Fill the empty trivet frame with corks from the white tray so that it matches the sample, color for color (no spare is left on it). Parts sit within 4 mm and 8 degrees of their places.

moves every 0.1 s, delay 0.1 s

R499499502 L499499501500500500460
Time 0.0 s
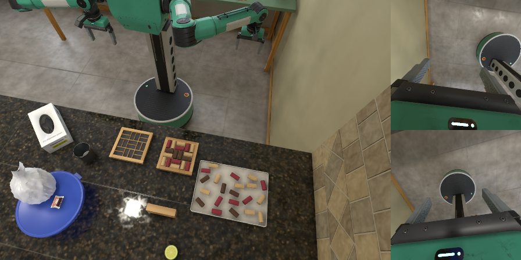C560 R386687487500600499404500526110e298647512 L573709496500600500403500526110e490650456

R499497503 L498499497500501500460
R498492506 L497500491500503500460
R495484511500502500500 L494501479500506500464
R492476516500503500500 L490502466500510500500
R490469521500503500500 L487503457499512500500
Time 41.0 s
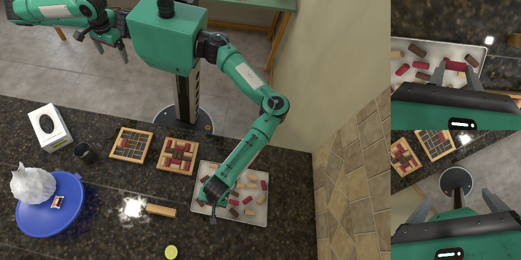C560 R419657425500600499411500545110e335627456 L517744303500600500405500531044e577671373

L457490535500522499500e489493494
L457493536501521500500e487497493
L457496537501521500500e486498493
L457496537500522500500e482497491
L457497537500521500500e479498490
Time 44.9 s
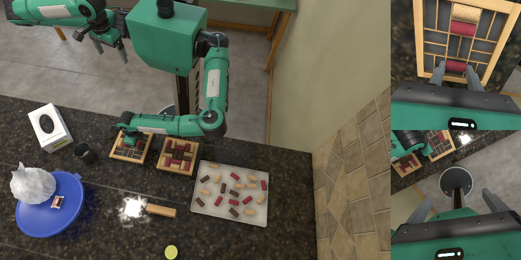C560 R419657425500600499411500545110e335627456 L430756376500600500522500598044e518677360

L501503501500500500510
L501501500500500500509
L501500500
hold
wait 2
L501493501
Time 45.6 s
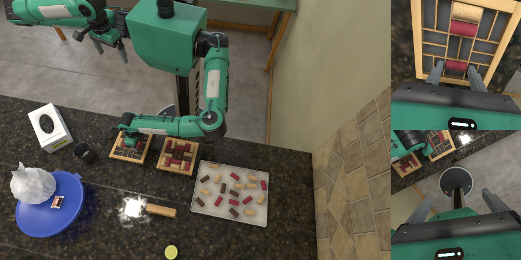C560 R419657425500600499411500545110e335627456 L430758376500600500521500598053e518678360

L502485501
L510475499500503500500
L520470496500507500500
L533472492500513500500e534482500
L544479489500520499500e543485502
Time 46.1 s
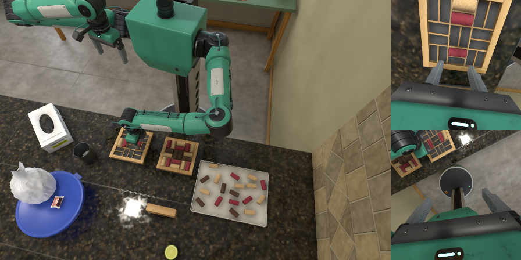C560 R419657425500600499411500545110e335627456 L436747374500600500529500596053e524673360

L550485487499523499500e549489505
L552490487500524500500e553493508
L553494487500524499500
L552496487499524499500
L552498487500524499500
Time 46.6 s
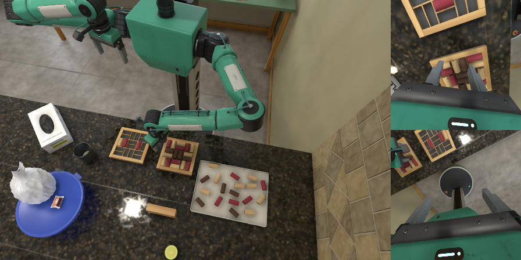C560 R419657425500600499411500545110e335626456 L463741367500600500567500574053e552667363

L552498486500524499500
L552499486499524499500e545500522
L552500487499524499500e545499525
L552501487500524499500e541502526
L551503487500524499500
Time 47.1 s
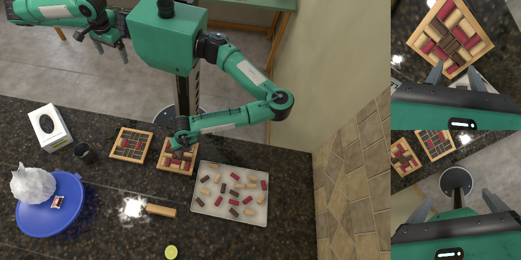C560 R419657425500600499411500545110e335627456 L492741359499600500593501536053e579667375

L551505487499525499500
L550508487499524499500
L547512488500521499500
L542516490500518499500
L529519493499512499500
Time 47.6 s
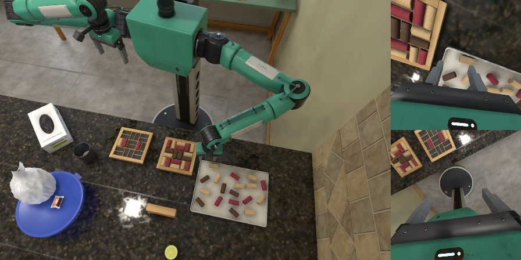C560 R419657425500600499411500545110e335627456 L519746351500600501600500494053e599671391

L517521496499506499500
L507517499
L501510500
L499504501
hold
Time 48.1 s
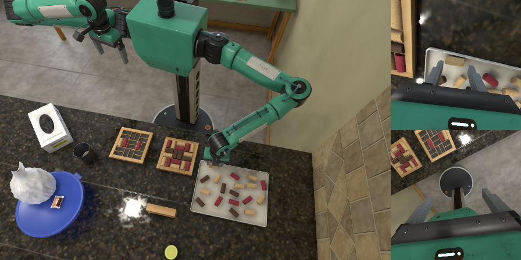C560 R419657425500600499411500545110e335627456 L526755349500600500599500485053e603674395

hold
hold
hold
Re500501500 L498498502e498496497
hold
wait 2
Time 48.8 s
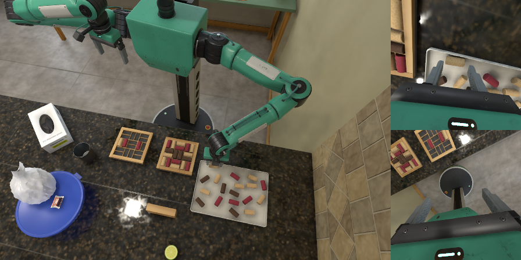C560 R419657425500600499411500545110e335627456 L525755349500600500599500486053e602673395

L499503502
L499507502
L499509502
L499508502
L499505501
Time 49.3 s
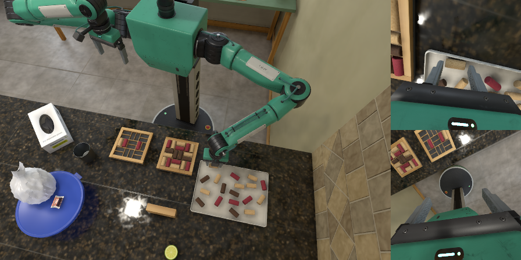C560 R419657425500600499411500545110e335626456 L525758350500600500599500486053e602674394

L499503501
hold
hold
L499499501500500500486
hold
hold
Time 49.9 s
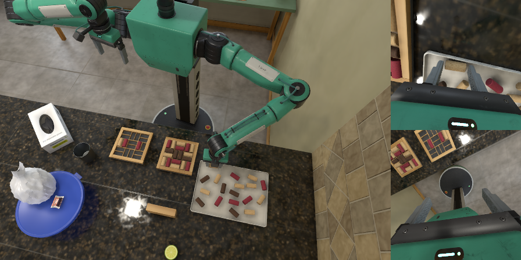C560 R419657425500600499411500545110e335626456 L525760350500600500599500486053e601674394

L500498502
hold
L500498501500500500494
hold
L499499501
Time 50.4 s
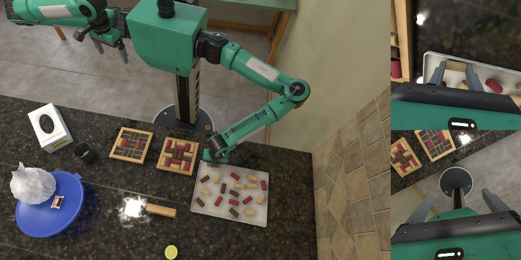C560 R419657425500600499411500545110e335626456 L525759350500600500599500486044e601674394

hold
L499498501500500500506
L500493501
L499486502
L496475503499498500500
L491467504500496500500
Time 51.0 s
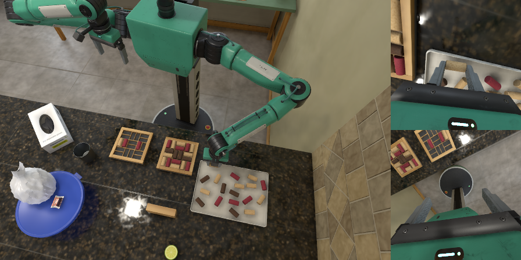C560 R419657425500600499411500545110e335626456 L525755350500600500599500486044e602674394

L478466507500490500500
L464472511500483500500e483490481
L454479513501478501500e473488473
L451485515501476501500
L450490515500475501500
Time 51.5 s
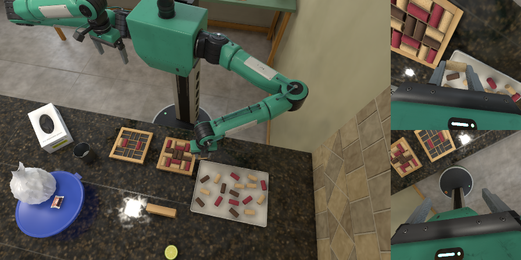C560 R419657425500600499411500545110e335627456 L511742354500600500599500510044e595669388

L449493516500475501500
L449495516501475501500
L449497515501475501500e453497472
L449499515500475500500e451496474
L449500515500474501500e452497478
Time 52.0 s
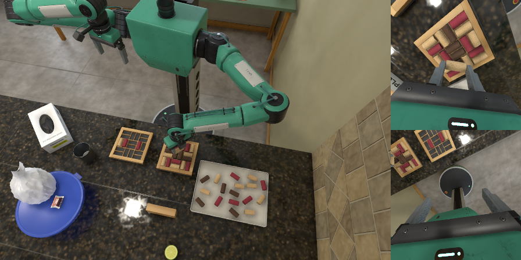C560 R419656425500600499411500545110e335626456 L480738362500600500581500559044e574667372

L450501515500474501500
L450501515500475501500
L450503516501475501500
L451505515501476501500e449505489
L454509514500478501500e452506492
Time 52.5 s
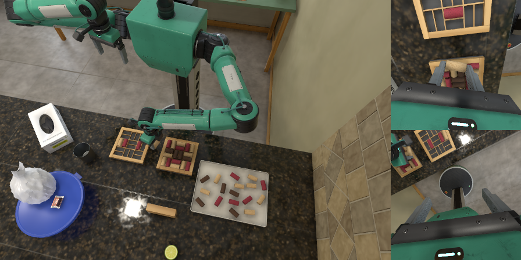C560 R419657425500600499411500545110e336627456 L453740370500600500544499590044e546667362

Re499502498 L459512512500481501500e456507495
L471517509500488501500
L483518505500495501500
L493514502
L499510502499500500500
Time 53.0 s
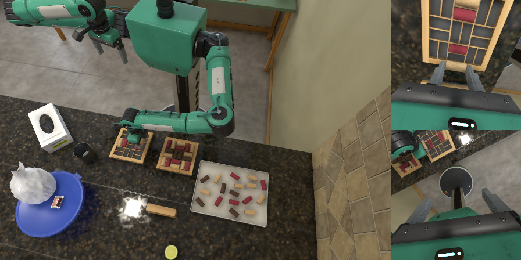C560 R419657425500600499411500545110e335627456 L436748374500600501522499598044e526671360

L501504501
L501501501500500500500
hold
hold
hold
hold
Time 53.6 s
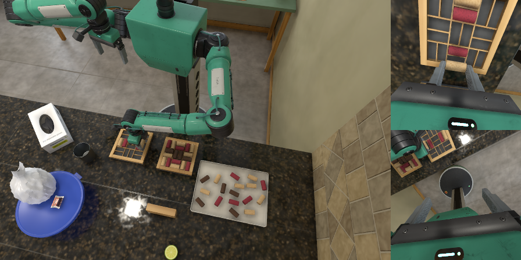C560 R419657425500600499411500545110e335627456 L436751375500600500522500598044e525673360

hold
L502499501
hold
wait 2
L501503500
L501507500
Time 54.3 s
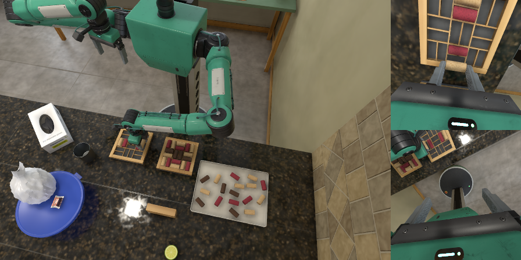C560 R419657425500600499411500545110e335627456 L436751375500600500522500598044e525673360

L501510501
L500510501
L500509501
L501508501
L501506501
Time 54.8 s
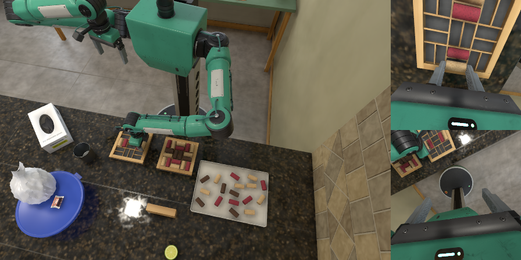C560 R419657425500600499411500545110e335627456 L436756375500600500522500598044e525676360

L501503500500500500510
L502502500500500500509
hold
L501499501
hold
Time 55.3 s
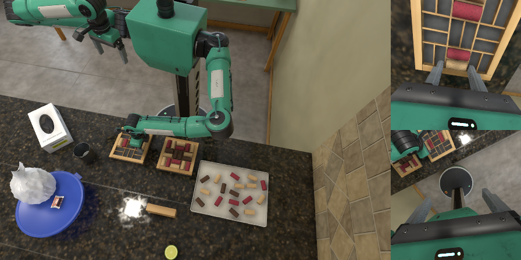C560 R419657425500600499411500545110e335627456 L436758374500600500521500598053e525677360

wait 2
L500493501
L502486500499499500500
L508478496500497500500e509486499
L516474490500495500500
L527476482500488500500
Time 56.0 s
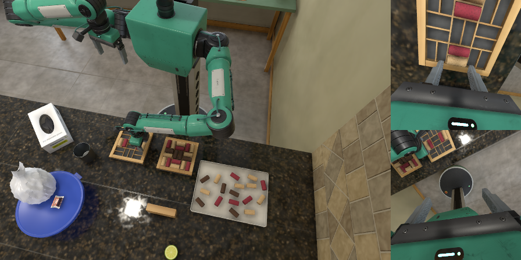C560 R419657425500600499411500545110e335627456 L437752373500600500519500598053e527674360

L537481475500482500500
L542487472500479500500e543492506
Re500502499 L543491471500477500500e541494507
L542493471501477500500e541497509
L542495470500477500500
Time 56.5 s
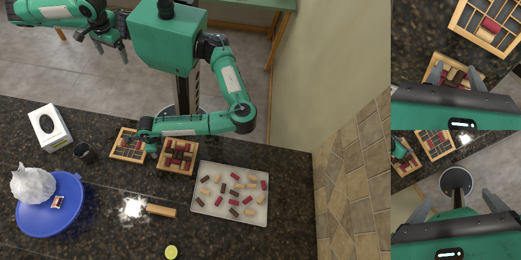C560 R419657425500600499411500545110e336627456 L457743360500600500486500599053e547669362

L543499471500477500500
L542498471500478500500
L542499471500478500500e530501512
L542499471500478500500e526498512
L543501471500478500500
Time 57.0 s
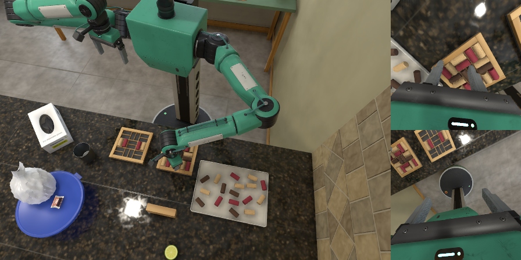C560 R419657425500600499411500545110e335627456 L480742343500600500446500584053e567669369

L542502471500477500500
L542503471500477500500
L542506472500478500500
L539509473499481500500e510503506
L534512476499484500500
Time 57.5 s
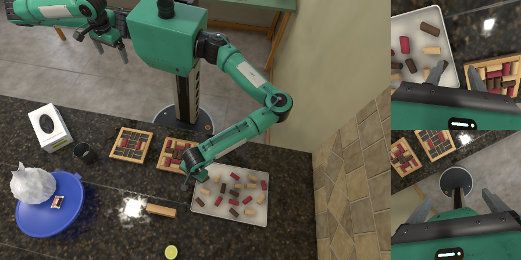C560 R419657425500600499411500545110e336627456 L503745327499600501415499553053e580671376

L524515484500489500500
L515517491500495499500
L506514495
L501509500499500500500
L499503502
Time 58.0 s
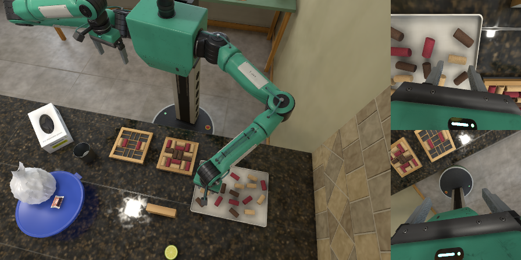C560 R419657425500600499411500545110e335627456 L515752318500600501408500538053e583673377

L499500502
hold
hold
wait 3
L498498501
hold
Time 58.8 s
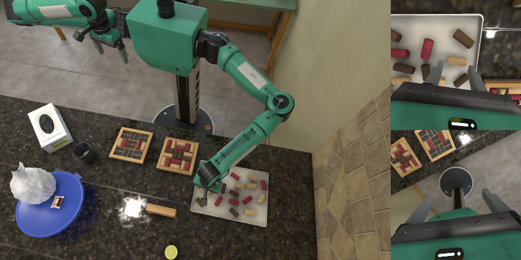C560 R419657425500600499411500545110e335627456 L515754318500600500408500538053e583674377

hold
hold
L499503501
L498507501500501500500
L498510501
L499509501
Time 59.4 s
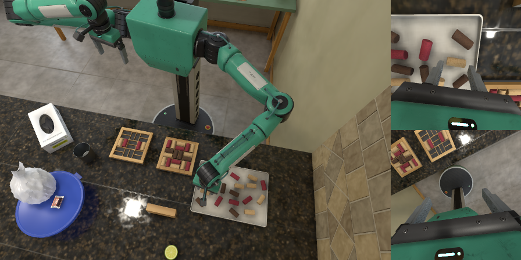C560 R419657425500600499411500545110e335627456 L514756318500600500408500539053e582675377

L500506501
L500504501
hold
hold
L500498501500500500486
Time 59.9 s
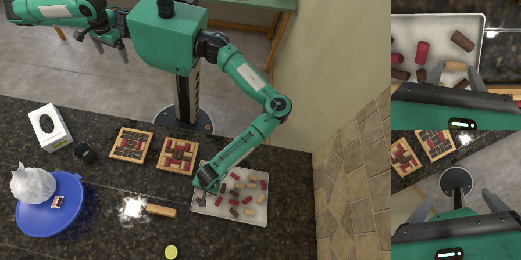C560 R419657425500600499411500545110e335627456 L514760318500600500408500539053e581676376

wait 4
L499499502500500500494
hold
hold
hold
L500493501500500500506
L499485501e499492499
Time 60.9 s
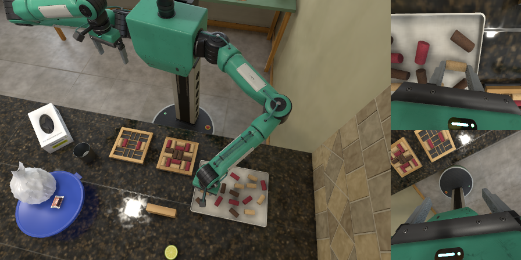C560 R419657425500600499411500545110e335627456 L514760318500600500408500539044e581676376

L497475504
L492468508
L480469516500499500500
L469473525500498500500
L462480530e487491492
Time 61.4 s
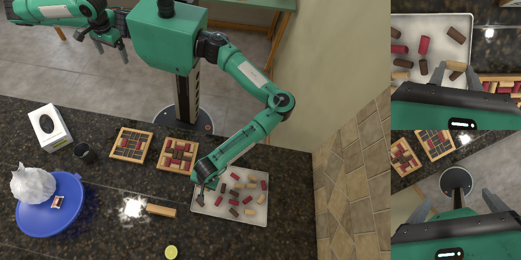C560 R419657425500600499411500545110e335627456 L510747321499600500408499538044e582671377

L459486531500498500500e482493489
L458490532500497500500e479494488
L458493533e476495487
L458494533501498500500e475496487
L458495533501498501500
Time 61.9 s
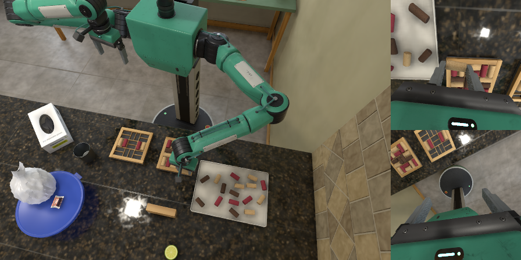C560 R419657425500600499411500545110e335627456 L488740338500600499406500535044e573667372

L458497533500498501500
L458498533500498500500
L458498533501497500500e464499487
L458499533e460498488
L458500533500498501500e461497490
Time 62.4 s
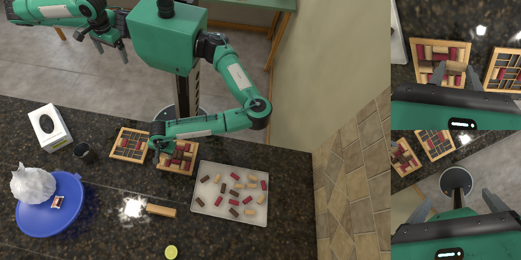C560 R419657425500600499411500545110e336627456 L465739355500600500405500530044e556666365

L459500533500498501500
L459500533500498500500
L459501533500498500500
L458502533500498501500
L458503533500497501500e454503499
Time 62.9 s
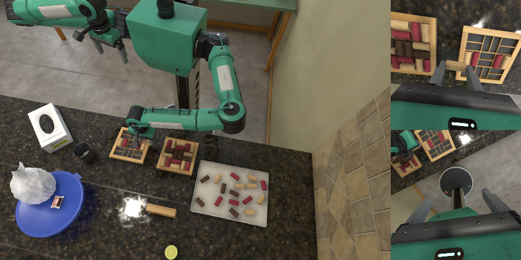C560 R419657425500600499411500545110e336627456 L442739373501600500404501526044e532666360

L459504532e452502502
L460506532500498500500e451504505
L463509530
L467511527500499501500
L476514520500499501500
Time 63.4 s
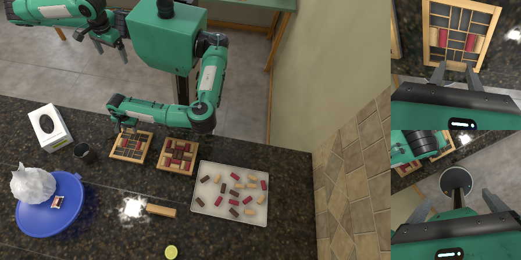C560 R419657425500600499411500545110e336627456 L420743390501600500403501522044e506668362

L485516513
L494514506
L499510502
hold
hold
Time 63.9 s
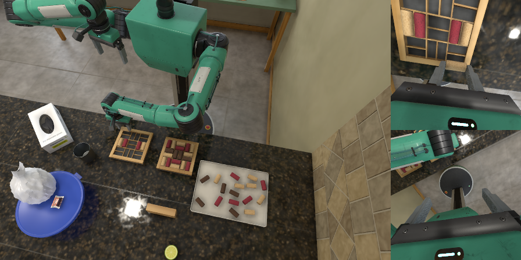C560 R419657425500600499411500545110e336627456 L412750396500600500402500521044e496674364

hold
hold
L502500501
L503500500
hold
hold
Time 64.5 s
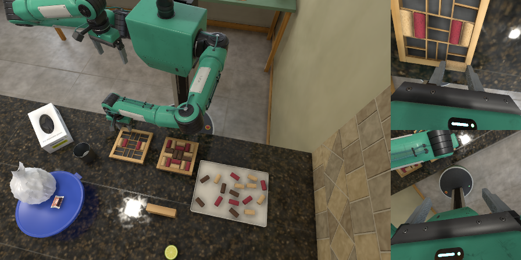C560 R419657425500600499411500545110e336627456 L412751396500600500402500521044e497674364

hold
L501503500
L501507499
L501509499
L501509500e500503500
L501509500
